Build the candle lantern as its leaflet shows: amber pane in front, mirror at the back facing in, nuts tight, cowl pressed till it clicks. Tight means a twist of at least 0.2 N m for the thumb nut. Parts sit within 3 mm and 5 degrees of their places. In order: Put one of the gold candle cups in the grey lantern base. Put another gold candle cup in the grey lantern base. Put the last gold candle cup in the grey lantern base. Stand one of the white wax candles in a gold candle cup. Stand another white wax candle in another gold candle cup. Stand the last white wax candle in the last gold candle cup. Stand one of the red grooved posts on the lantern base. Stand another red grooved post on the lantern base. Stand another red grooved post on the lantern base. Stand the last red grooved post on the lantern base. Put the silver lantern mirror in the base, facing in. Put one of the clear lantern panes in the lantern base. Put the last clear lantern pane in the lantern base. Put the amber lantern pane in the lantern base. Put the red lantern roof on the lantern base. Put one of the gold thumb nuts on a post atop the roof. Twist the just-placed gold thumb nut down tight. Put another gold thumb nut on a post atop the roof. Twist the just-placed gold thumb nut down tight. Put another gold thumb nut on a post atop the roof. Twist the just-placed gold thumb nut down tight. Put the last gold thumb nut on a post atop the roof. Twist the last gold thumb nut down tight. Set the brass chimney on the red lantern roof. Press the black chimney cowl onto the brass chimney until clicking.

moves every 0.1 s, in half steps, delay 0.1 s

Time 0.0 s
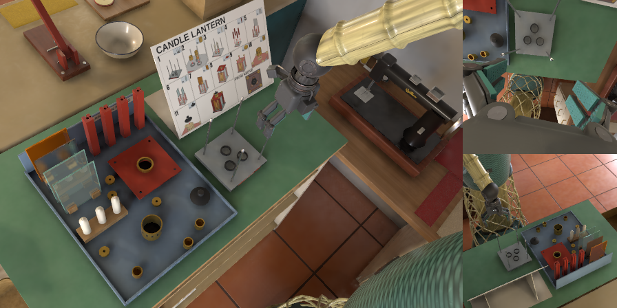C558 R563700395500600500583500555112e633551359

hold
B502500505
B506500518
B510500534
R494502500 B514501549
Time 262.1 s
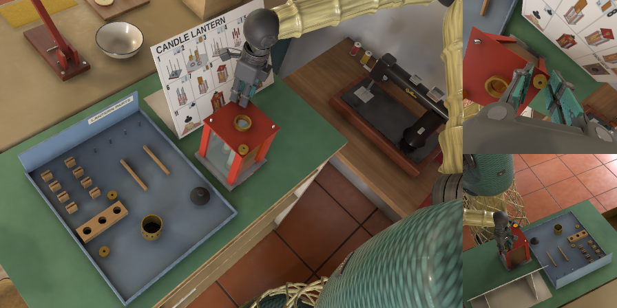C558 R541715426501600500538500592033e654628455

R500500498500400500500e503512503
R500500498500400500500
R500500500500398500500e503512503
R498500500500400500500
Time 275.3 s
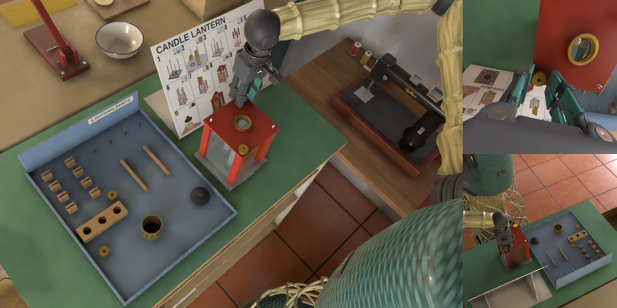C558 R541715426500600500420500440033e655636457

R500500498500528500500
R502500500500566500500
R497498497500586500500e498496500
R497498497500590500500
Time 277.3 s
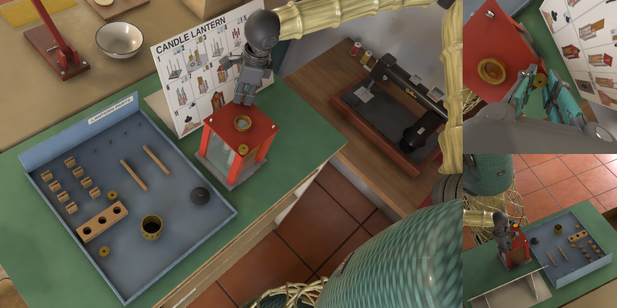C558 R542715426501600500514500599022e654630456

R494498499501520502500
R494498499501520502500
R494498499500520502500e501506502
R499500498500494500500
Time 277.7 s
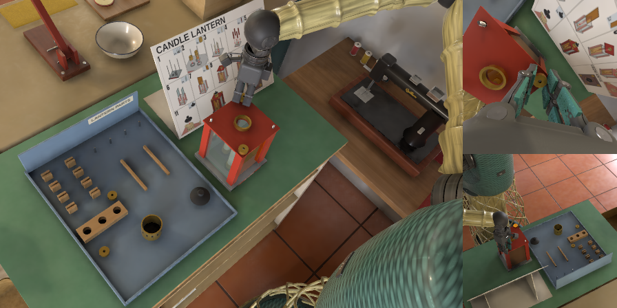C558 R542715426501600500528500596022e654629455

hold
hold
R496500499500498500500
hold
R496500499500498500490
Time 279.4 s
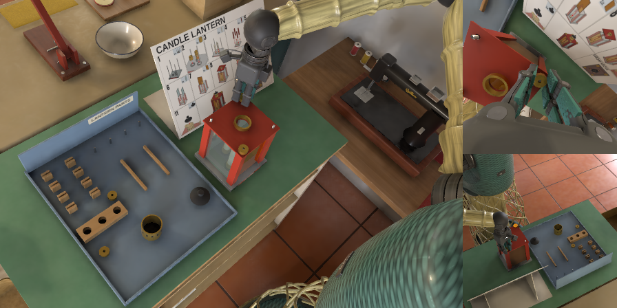C558 R542715426501600500544500590021e654628455

hold
hold
R498498500
R497486497
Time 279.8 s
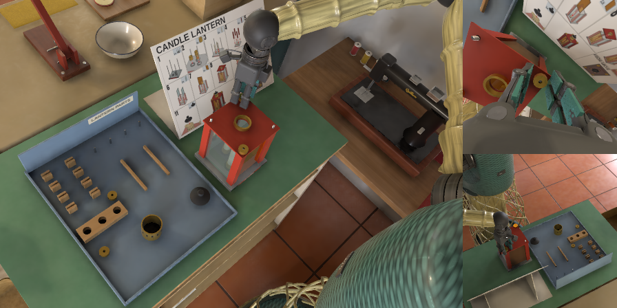C558 R541715426501600500545500589035e654628455

R495462495502498500500
R483450479502492500500
R463456452500484500500e458474494
R445474433500476500500e432476493
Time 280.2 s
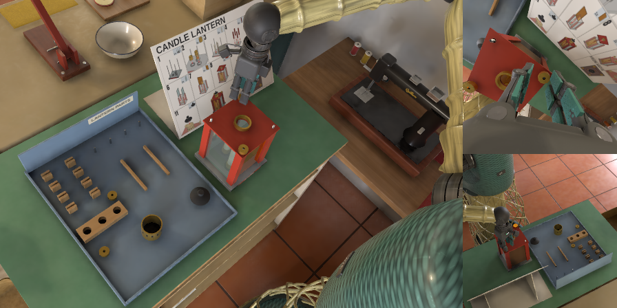C558 R539708423501600500541500591035e652625454

R436498424500474500500e414478491
R434514424500472500500e407486491
R435518422498472500500e404492489
R435518422498474501503e405492485
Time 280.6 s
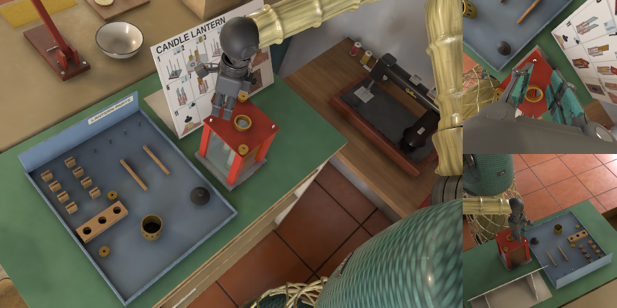C558 R523708404501600500519500598035e629619451

R435518422500472502500e405496483
R435518422500472502500e404500478
R435520422500472502500e405502474
R434520424500472502500e406504471
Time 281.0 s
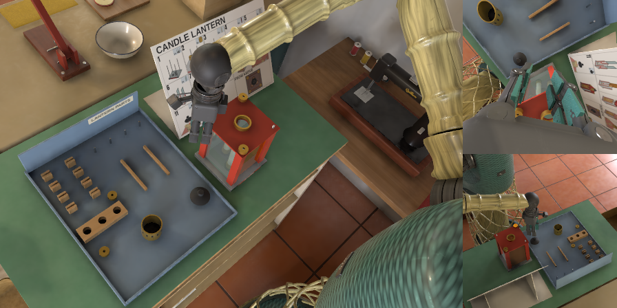C558 R511712389501600500500500600038e613619448

R436520424500472500500e407508469
R434518424500474502500e410510465
R435518422500474502500e413512462
R436518424500472502500e414514458
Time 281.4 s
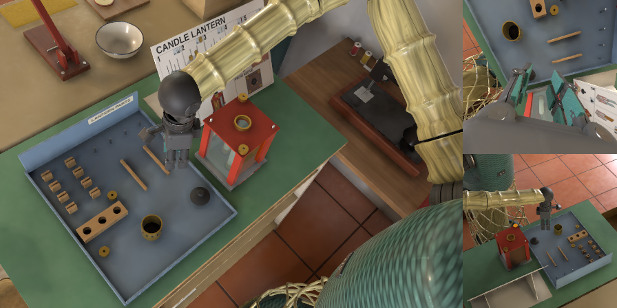C558 R495716369501600500477500597038e586621437

R436518424500472502500e416518456
R434518424500472502503e417520453
R434518424500472502500e418522449
R434520424500474502500e422522448
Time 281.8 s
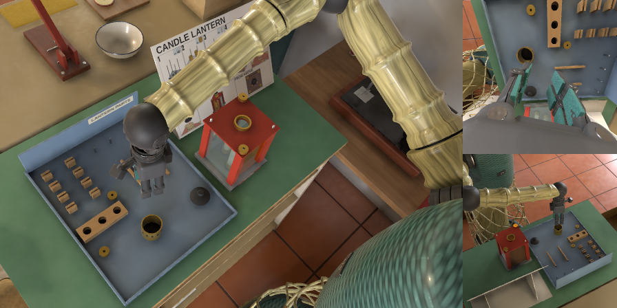C558 R481720352501600500456500590041e567625426

R436522424500474502500e423526444
R438530427500474502500e428530443
R441542432500474502500e432538444
R449558440500478502500e438546450
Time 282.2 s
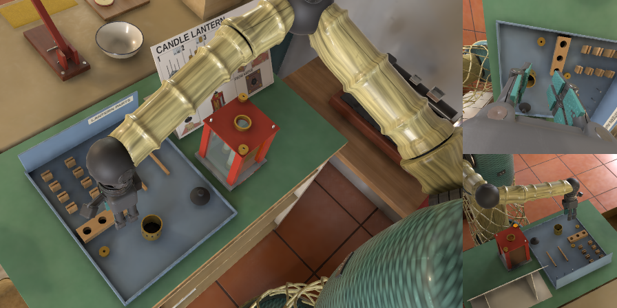C558 R469726337501600500441500581041e555629416

R458576453500484502500e449552458
R471584468500488502500e459554467
R483584484500492502500e474550481
R491570494e484542490
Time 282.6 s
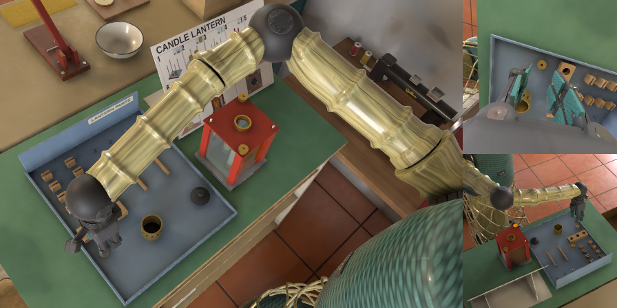C558 R461742327501600500432501573041e543640406

R498546501e491530496
R500522502
R500508502
hold
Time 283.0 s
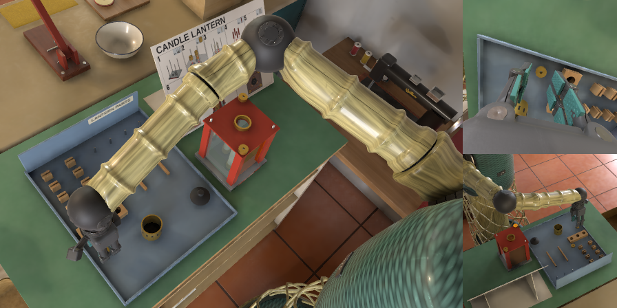C558 R460751327500600500431500573041e540647405

hold
hold
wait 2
R500520500502500500497
R498538501502500500496
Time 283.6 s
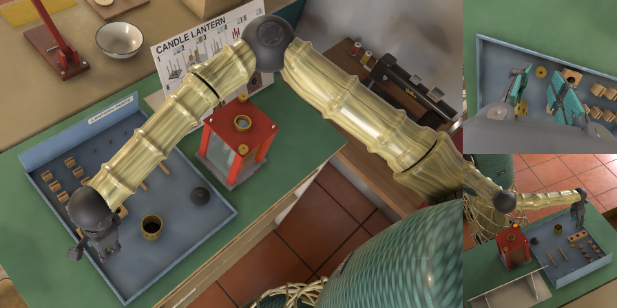C558 R460753327500600500431500573040e540647404

R498542501e494532499
R498536501e498528501
R500524500
R502512499
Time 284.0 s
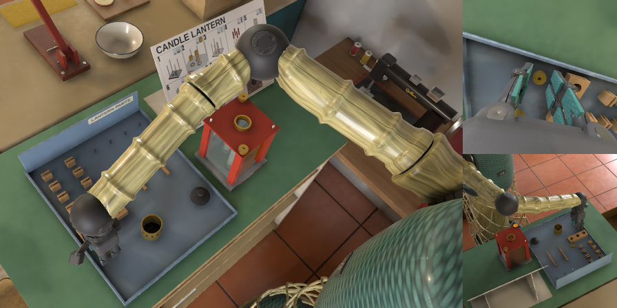C558 R460761328500600500431500573037e539653403

hold
R500502500
R500500502500500500477
R500500500
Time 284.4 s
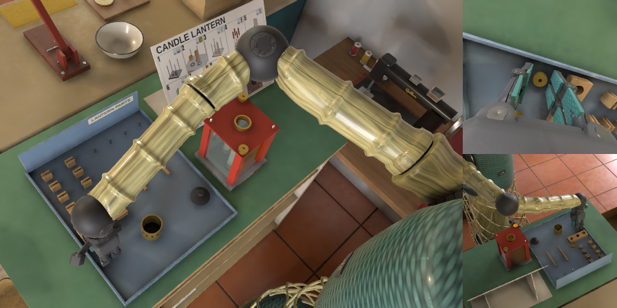C558 R460762328500600500431499573037e539653403

hold
hold
hold
hold
hold
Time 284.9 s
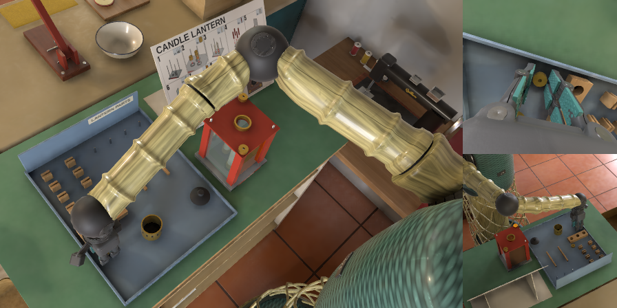C558 R460762328500600500431499573023e539653403

hold
R500496500
R500482500
R500464500
R500458498e507480506
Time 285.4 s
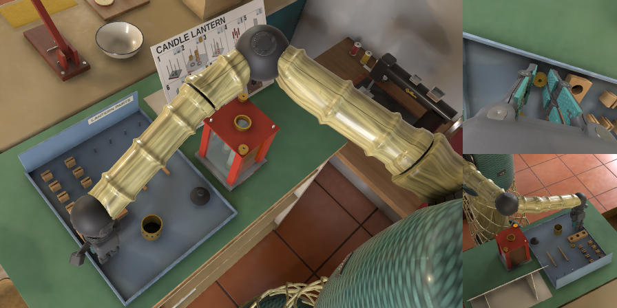C558 R460760328500600500431499573023e539652403

R500464498
R500480500
hold
hold
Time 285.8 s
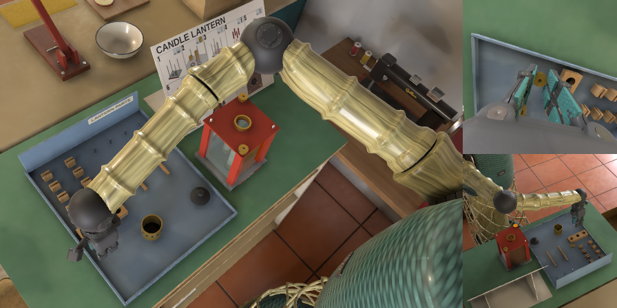C558 R460753328500600501431499573023e540648404

R504470501
R507440504500496500500e516466512
R517418513500488500500e527456523
R532412520499482498500e535452531
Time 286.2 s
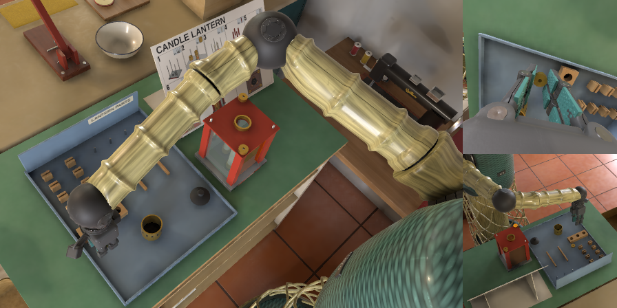C558 R461746328499600501430499572023e542644405

R545418534499472498500e551450546
R559432544500464498500e559460554
R570448550500458498500e569472562
R577462556500452498500e574480566
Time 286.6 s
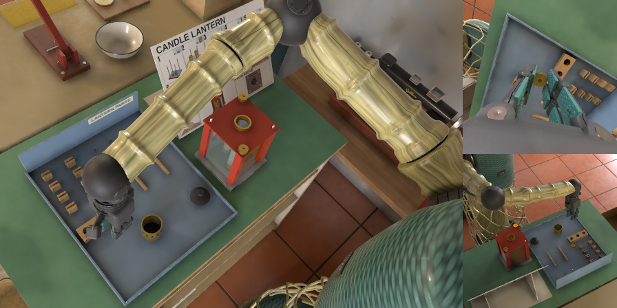C558 R470729335499600500417499556023e552633415

R582470560500450498500e579486565
R582474561500448498500e580490561
R582474561500448498500e587494563
R582474560500450498500e587494557
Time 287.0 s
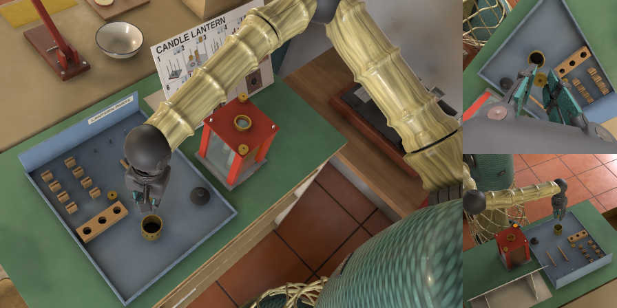C558 R487722348499600500402499521023e569630430

R582476560500450498500e590498553
R582476560501448496500e593498550
R582476560501448496500e598500547
R582474560500450498500e602502544
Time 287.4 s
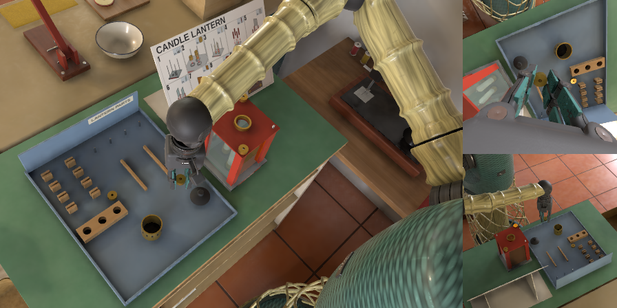C558 R505716362499600500402499483023e590629442

R582474560500450498500e607504541
R582474560500448498500e609506535
R582476560500448498500e610510529
R582476560501450496500e611512526
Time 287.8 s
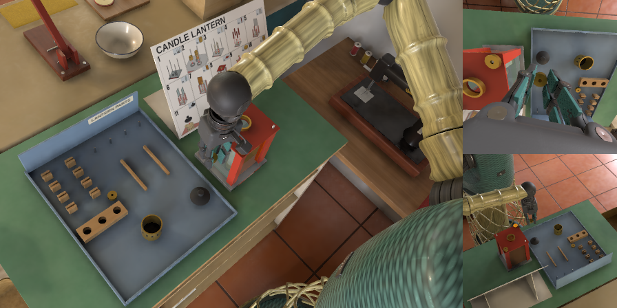C558 R525709377499600500418499442023e620630453

R582476560501450496500e613514520
R582474560500448498500e616516514
R582474561500448498500e617518509
R582476560500450498500e618526505
